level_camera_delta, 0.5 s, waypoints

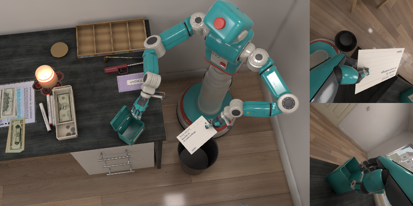R -59 1380 534, -13 96 -24, -46 -28 -85, 28, tips 10 12 82, 14 50 83, 3 50 83, -8 51 80, -19 52 72. L 233 1468 508, -94 25 -22, -27 -96 8, 0, tips 10 -27 81, 14 -32 83, 2 -31 83, -9 -28 80, -17 -30 72. Camera 2253, 0 92 39, 100 0 0

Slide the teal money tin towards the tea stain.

R495558492500500500499t500500500i500500500m500500500r500500500l500500500 L500500500t500470479i496524483m501504498r503506497l500499501
